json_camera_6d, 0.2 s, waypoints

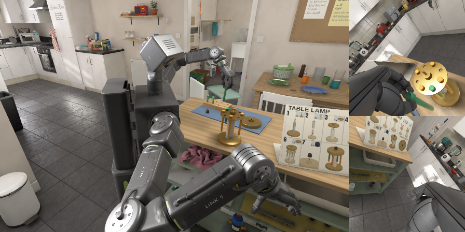R 257 245 510, 1 89 45, 99 -8 14, 81, tips 13 -10 103, 18 89 104, 3 90 105, -11 90 102, -24 88 86. L 297 -168 1108, 1 89 46, -63 -35 69, 11, tips 13 -28 104, 20 -53 105, 5 -52 105, -8 -35 48, -19 -35 43. Base. Camera 1476, -1 -89 -45
{"right": {"position": [0.257, 0.245, 0.510], "rotation": [-0.160, -0.448, 0.880, 0.987, -0.080, 0.139], "gripper": 0.081, "thumb": [0.013, -0.010, 0.103], "index": [0.018, 0.089, 0.104], "middle": [0.003, 0.090, 0.105], "ring": [-0.011, 0.090, 0.102], "little": [-0.024, 0.088, 0.086]}, "left": {"position": [0.297, -0.168, 1.108], "rotation": [-0.774, 0.302, -0.556, -0.633, -0.352, 0.689], "gripper": 0.011, "thumb": [0.013, -0.028, 0.104], "index": [0.020, -0.053, 0.105], "middle": [0.005, -0.052, 0.105], "ring": [-0.008, -0.035, 0.048], "little": [-0.019, -0.035, 0.043]}, "base": [0.000, 0.000, 0.000]}

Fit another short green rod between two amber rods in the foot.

{"right": {"position": [0.257, 0.245, 0.510], "rotation": [-0.160, -0.448, 0.880, 0.987, -0.081, 0.138], "gripper": 0.081, "thumb": [0.013, -0.010, 0.103], "index": [0.018, 0.089, 0.104], "middle": [0.003, 0.090, 0.105], "ring": [-0.011, 0.090, 0.102], "little": [-0.024, 0.088, 0.086]}, "left": {"position": [0.286, -0.139, 1.043], "rotation": [-0.881, 0.221, -0.418, -0.473, -0.396, 0.787], "gripper": 0.000, "thumb": [0.013, -0.037, 0.101], "index": [0.019, -0.049, 0.104], "middle": [0.005, -0.047, 0.103], "ring": [-0.009, -0.035, 0.048], "little": [-0.018, -0.035, 0.043]}, "base": [0.000, 0.000, 0.000]}
